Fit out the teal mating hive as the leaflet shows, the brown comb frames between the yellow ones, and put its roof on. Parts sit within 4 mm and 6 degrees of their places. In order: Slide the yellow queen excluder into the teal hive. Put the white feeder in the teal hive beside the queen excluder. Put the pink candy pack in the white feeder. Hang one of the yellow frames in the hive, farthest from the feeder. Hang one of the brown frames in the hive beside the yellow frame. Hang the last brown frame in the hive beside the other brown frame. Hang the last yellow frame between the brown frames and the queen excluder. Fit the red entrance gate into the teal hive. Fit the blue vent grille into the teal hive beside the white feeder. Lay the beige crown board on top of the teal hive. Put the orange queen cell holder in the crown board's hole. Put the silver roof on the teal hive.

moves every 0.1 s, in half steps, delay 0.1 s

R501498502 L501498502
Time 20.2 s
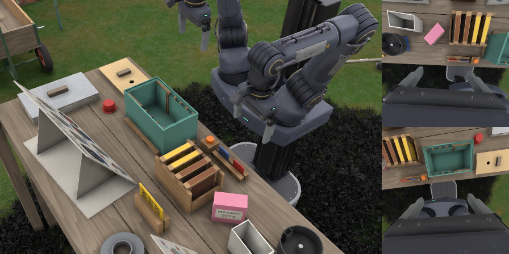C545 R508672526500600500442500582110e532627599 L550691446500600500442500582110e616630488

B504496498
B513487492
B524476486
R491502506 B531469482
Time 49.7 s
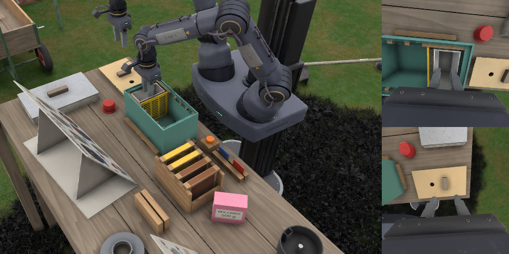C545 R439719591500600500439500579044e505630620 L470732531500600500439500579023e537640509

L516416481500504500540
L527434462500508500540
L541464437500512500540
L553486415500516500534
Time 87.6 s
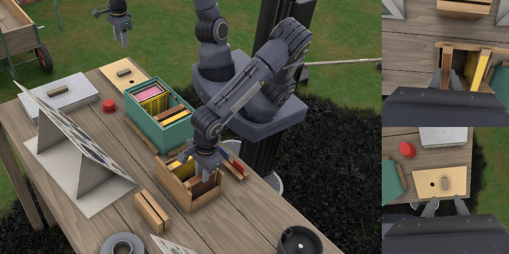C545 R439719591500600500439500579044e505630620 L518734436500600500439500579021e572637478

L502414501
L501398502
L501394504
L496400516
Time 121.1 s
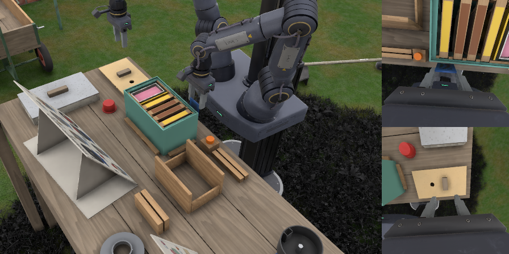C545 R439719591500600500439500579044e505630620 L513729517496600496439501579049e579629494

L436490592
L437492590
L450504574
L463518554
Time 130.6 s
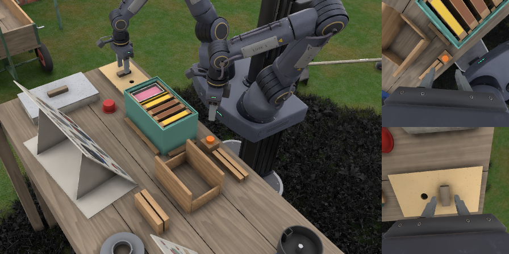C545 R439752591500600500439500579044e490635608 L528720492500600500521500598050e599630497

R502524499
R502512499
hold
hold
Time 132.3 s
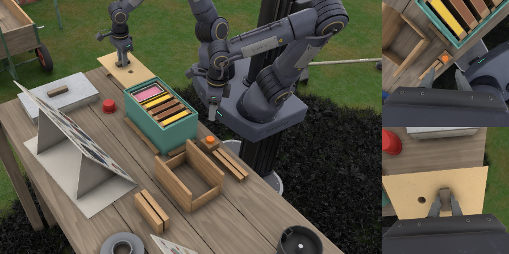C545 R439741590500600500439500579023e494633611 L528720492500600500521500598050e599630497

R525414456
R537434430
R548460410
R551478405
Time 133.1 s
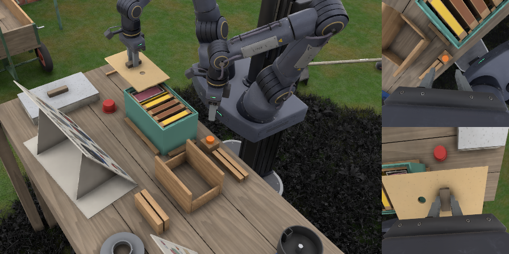C545 R456721558500600501439499580023e504629610 L528720491500600499521500598050e599630497

R555488404
R554486400e509502442
R551488405
R549492408
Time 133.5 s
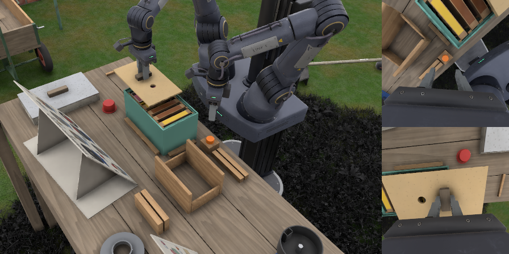C545 R467719537500600501439499579023e505629599 L528720491500600499521500598050e599630497

R543504422
R530520444
R516530469
R507532488
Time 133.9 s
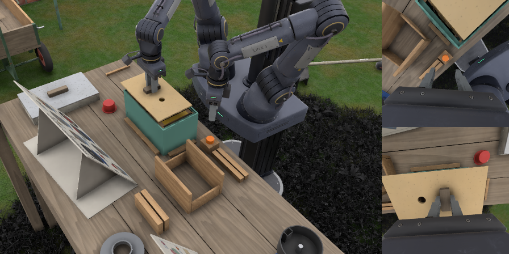C545 R475721521500600501439499579023e506631587 L528720491500600500521500598050e599630497

R504520501
hold
hold
hold
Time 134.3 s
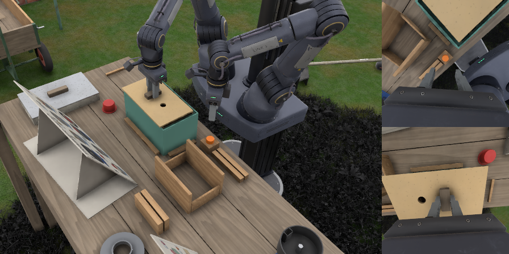C545 R476725520500600501439500579023e505632584 L528720491500600500521500598050e599630497

hold
hold
R499498502
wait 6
R503498503
R507500502
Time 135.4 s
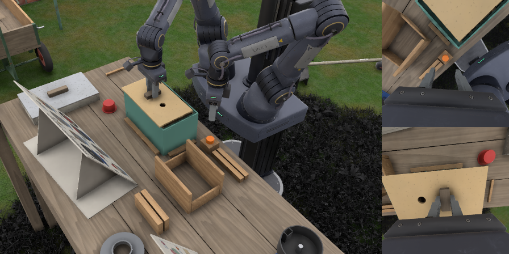C545 R475725521500600501439500579023e505632584 L528720491500600500521500598050e599630497

R511500501
R511500503
R511502503
R511502503
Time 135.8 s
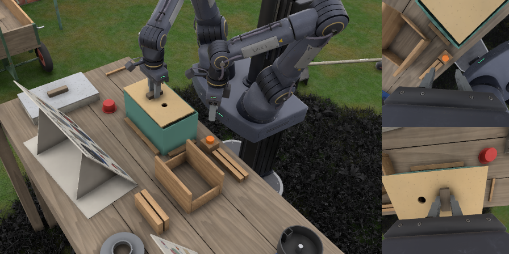C545 R477726521500600501439499579023e506632584 L528720491500600500521500598050e599630497

R511504501
R507506502
R502510501
R501508502
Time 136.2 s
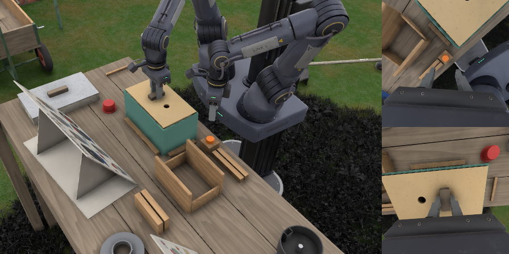C545 R479727521500600501439499579023e506632584 L528720491500600500521500598050e599630497

R501504502
R501502502498500501500
hold
hold
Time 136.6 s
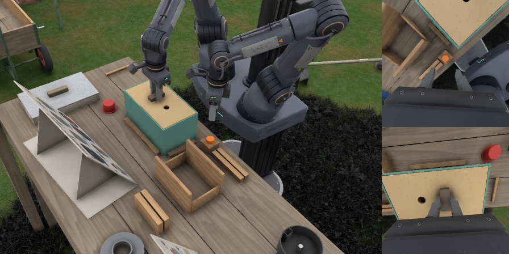C545 R478728521500600500439500579023e506632584 L528720491500600500521500598050e599630497

hold
hold
R501500502500500500517
hold
hold
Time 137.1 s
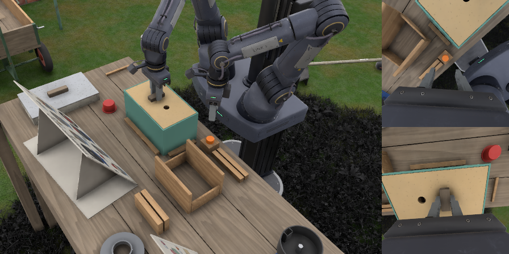C545 R478728521500600500439500579023e506632584 L528720491500600500521500598050e599630497

hold
hold
hold
hold
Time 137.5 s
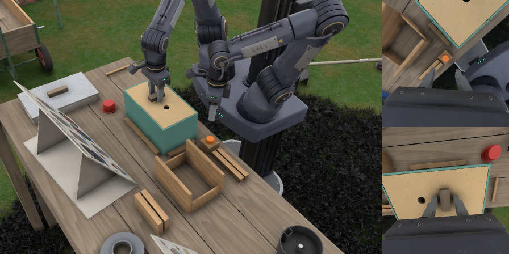C545 R478729521500600500439500579040e506632583 L528720491500600500521500598050e599630497

hold
R502484501 L501510502
R501468502 L501526502
R495446504498500501500 L501550502
R488430508499500502510 L501570502
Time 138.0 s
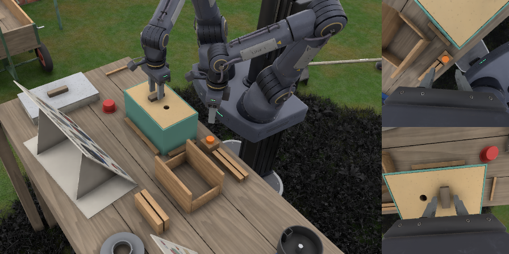C545 R478724521500600500439500579040e507631585 L528724491500600500521500598050e598630496

R466436513497500505500 L501576502
R443456520495500505500 L501570504
R418480527494500508500 L501554502
R405498530491500511500 L501536502
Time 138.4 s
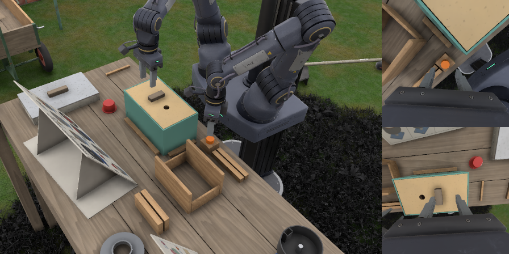C545 R469712523497600497439500579050e507630591 L528739492500600500521500598050e589630491

R397506532491500513500 L502516501
R399506534491500513500
R401506533491502513500 L501498502
R399506532491502513500
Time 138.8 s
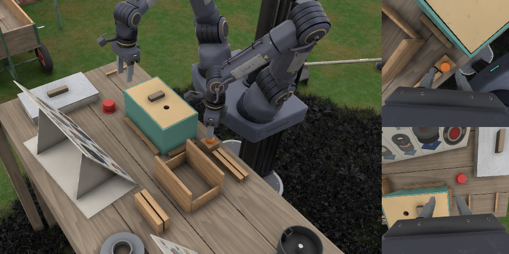C545 R447714530488599491439500579050e501631594 L528743491500600500521500598050e585631490

R401508531491500513500
R399508532491500513500
R397506532491500513500
R399506532491502513500
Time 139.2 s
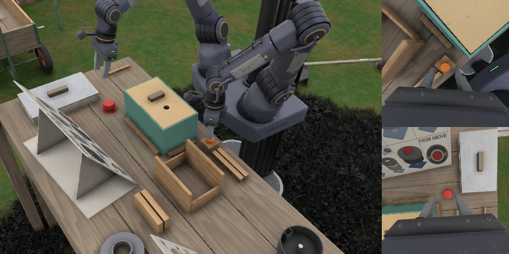C545 R425715536480597484440500580050e494634595 L528743492500600500521500598050e585631489

R399506532491502513500
R399506532491500513500
R401504531491500513500
R401504531491500513500
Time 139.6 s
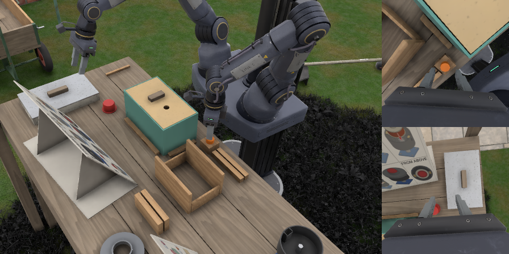C545 R403717543471593478440500580050e485639595 L528743492500600500521500598050e585631490

R407504530491500513500
R412504528491502511500
R435502522494502508500
R462502512495500505500
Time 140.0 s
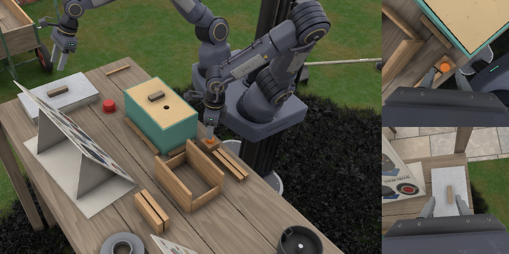C545 R383718549464589473441501580050e475647596 L528743492500600500521500598050e585631490

R485498504
R497498503
hold
hold
hold
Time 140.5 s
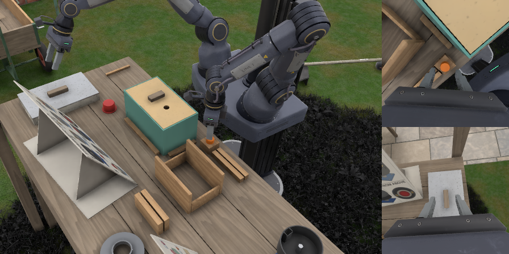C545 R379719550463588471440501580050e472650597 L528743492500600500521500598050e585631490

hold
hold
R504496499
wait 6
L502512501
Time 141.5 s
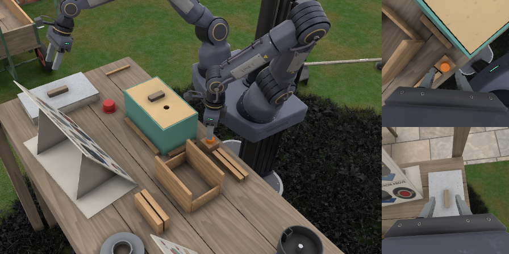C545 R380718550463588471440501580050e472649597 L528743492500600500521500598050e585631490

L502524501
L504532499
L504534499
L502530499
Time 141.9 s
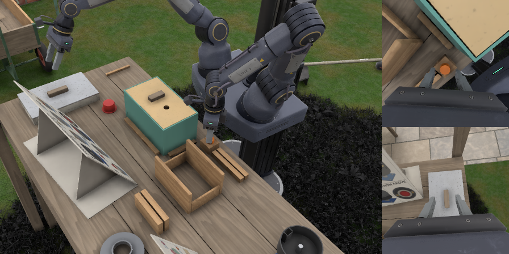C545 R380718550463588471440501580050e472649597 L528748492500600500521500598050e581632488

L501522502
L502512501
hold
hold
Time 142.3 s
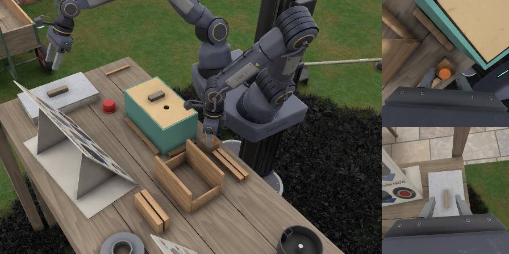C545 R380718550463588471440501580050e472649597 L528752492500600500521500598050e577633485

L501498502501500502475
hold
hold
L502500499
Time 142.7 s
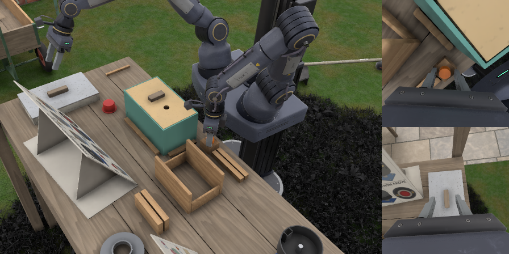C545 R380718550463588471440501580050e472649597 L528752492500600500521500598036e577633486

hold
hold
L502496499500500500495
L502484499
R502498499 L501466502
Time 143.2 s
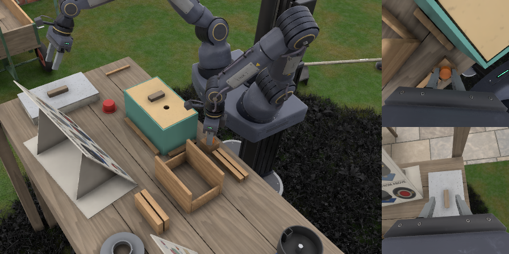C545 R380718550463588471440501580050e472649597 L528752492500600500521500598029e577633486

L499438502
L495414504
L482400509
L469396515
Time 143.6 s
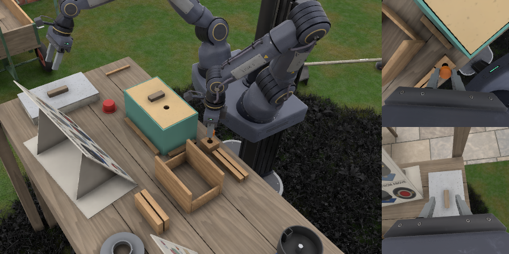C545 R380718549463588471440501580050e472649597 L527740492499600500521500598029e587630491

L454402521
L443412526
L427434535
L411456539
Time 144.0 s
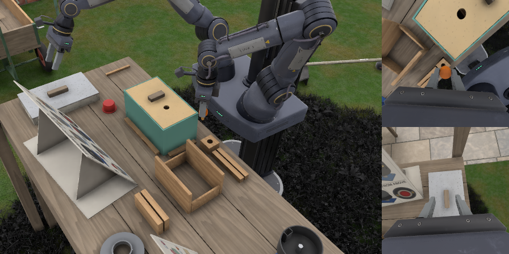C545 R380718549463588471440501580050e472649597 L518720496500600500521500598029e590630493

L402480543
L404496543500500500500
L417508537
L437514528
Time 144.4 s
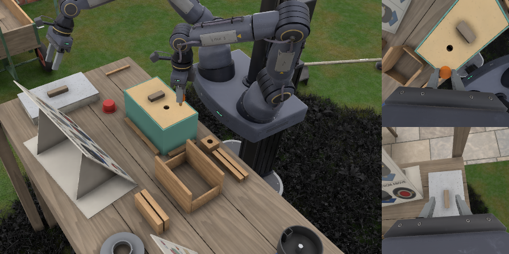C545 R379719549463588471440501580050e472649596 L498714504501600500521500598029e571632490

L463520516
L486526508
L499518502
hold
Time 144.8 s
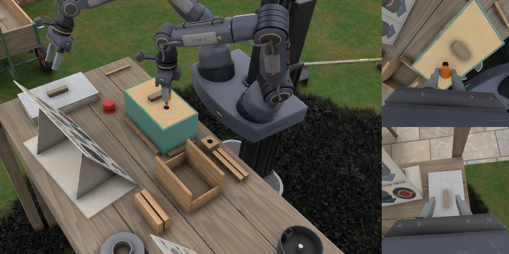C545 R379719550463588471440501580050e472649597 L488718508500600500521500598029e560634489

hold
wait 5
L502500499
L502504499
L502508499
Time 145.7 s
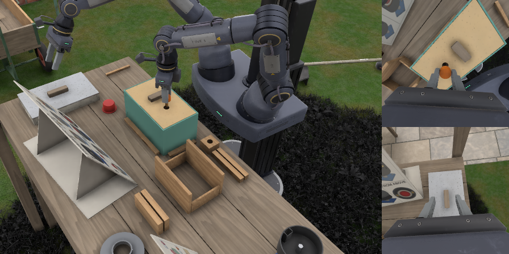C545 R379718550463588471440501580050e472649597 L488719508500600500521500598029e560634489

L502510499
L502510499
L502510499
L502510501
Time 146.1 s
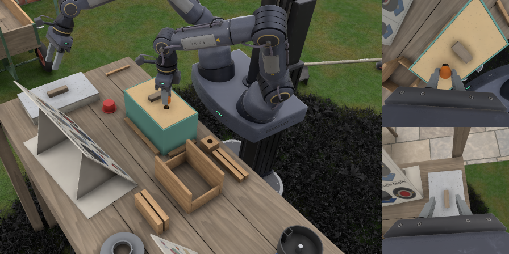C545 R379718549463588471440501580050e472649597 L488721508500600500521500598029e559635489

L502510501
L502510499
L502510499
L502510499
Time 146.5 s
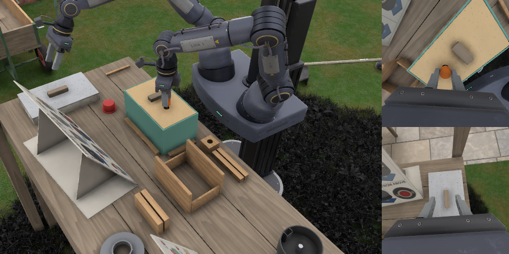C545 R379718550463588471440501580050e472649597 L488724508500600500521500598029e558635489

L502510499
L502510499
L502510501
L502508501
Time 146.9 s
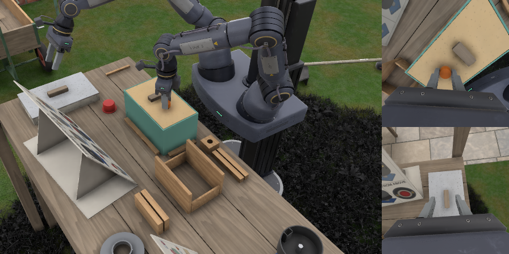C545 R379718550463588471440501580050e472649597 L488726508500600500521500598029e557636489

L502508499
L502506499
hold
hold
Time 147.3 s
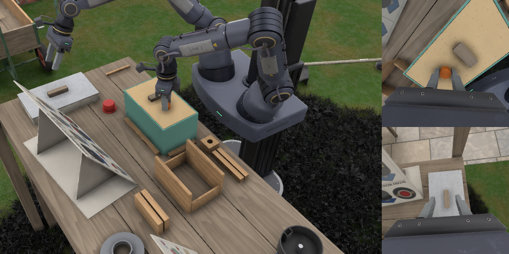C545 R379718549463588471440501580050e472649597 L488728508500600500521500598029e556636489

L502500501500500500515
hold
hold
hold
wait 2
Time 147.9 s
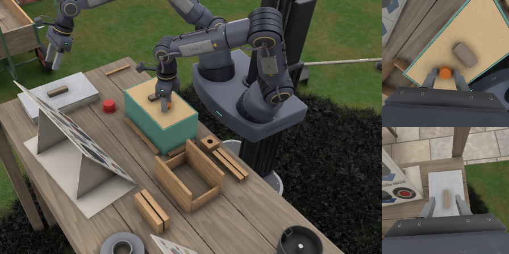C545 R379719550463588471440501580050e472649597 L488728508500600500521500598044e556636489

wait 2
R502510501 L502482499
R502524501 L504464499
R504546501 L507438494500498500500
R504564499 L516424483500492500500
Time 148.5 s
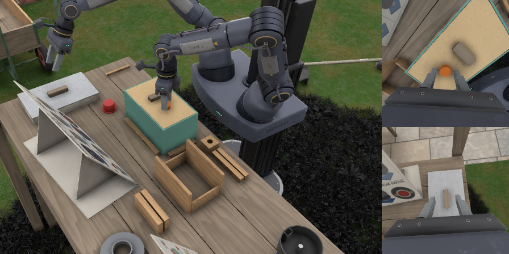C545 R379721550463588471440501580050e472650597 L488725508500600500521500598044e558635489

R502570499501500502500 L534434464500482500500
R502568499 L553456442500474500500
R504548499 L565480426500468500500
R504530499 L572494420500464500500
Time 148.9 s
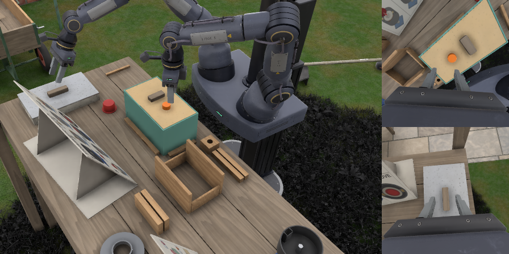C545 R379736550462588472440500580050e468654596 L494712501500600500509500600044e570632489

R502514501 L575498417500462500500
L574498415500462500500
L574498415500460500500
L574500415499460498500
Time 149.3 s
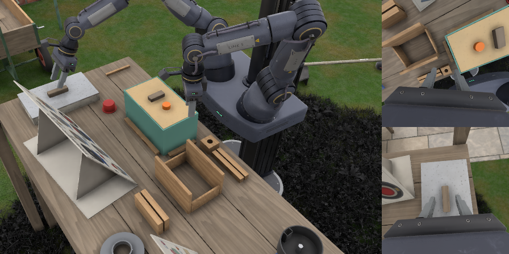C545 R380740550462588472440500580050e467655595 L512711480499600500478500598044e589630492

L572500420499464498500
L567498426500466500500
L551498445500474500500
L532498464498484499500
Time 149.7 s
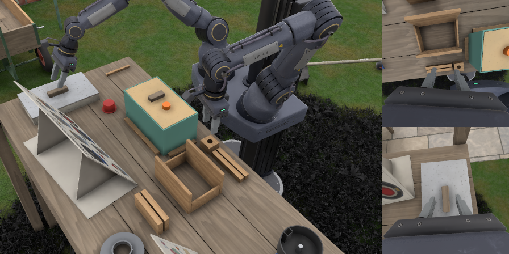C545 R380740549462588472440500580050e467655595 L525711465499600501455499589044e595630494

L514498484498492499500
hold
hold
hold
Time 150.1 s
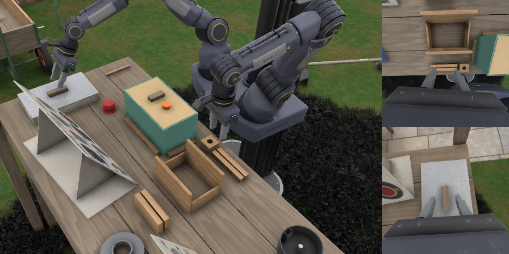C545 R380740549462588472440500580050e467655595 L529711460500600500448500586044e596630495

hold
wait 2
R502510501
R502524501
R500534500
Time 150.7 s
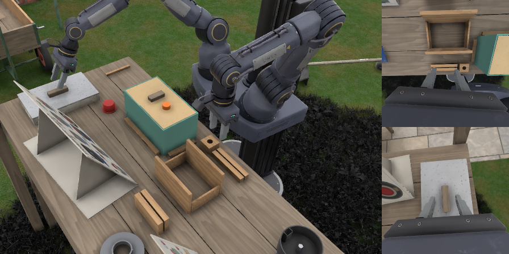C545 R380742550462588472440500580050e467655595 L529711461500600500448500586044e596630495

R500534500500502500500
R502530501
R502524501
R502512501
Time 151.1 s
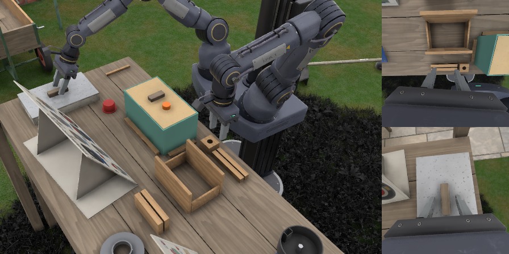C545 R380749550462588472441500581050e465658594 L529711461500600500448500586044e596630495

hold
hold
R502498501500500500465
hold
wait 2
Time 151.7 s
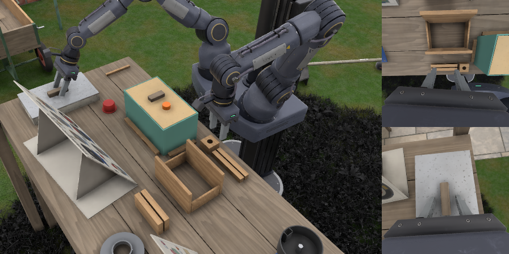C545 R380750550462588472441500581050e464659594 L529711461500600500448500586044e596630495

hold
hold
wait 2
R500496500500500500492
R500484500
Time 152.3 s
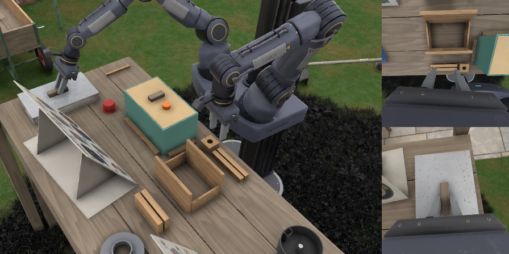C545 R380750550462588472441500581022e464659594 L529711461500600500448500586044e596630495

R500466500
R502434501
R502406501
R502390501e529464500
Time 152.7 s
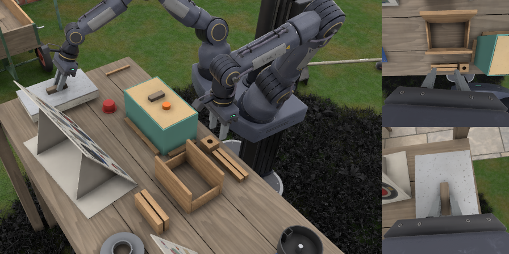C545 R380744550462588472441500581022e466656595 L529711461500600500448500586044e596630495

R502390499
R502388499
R506386498501498502500
R517396495500492500500
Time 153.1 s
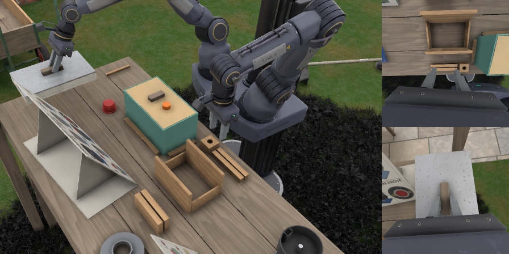C545 R380720549462588472441500581022e472649595 L529711461500600500448500586044e596630495

R534410489498484501500
R555440481498476501500
R572462474500468500500
R579486472500466500500
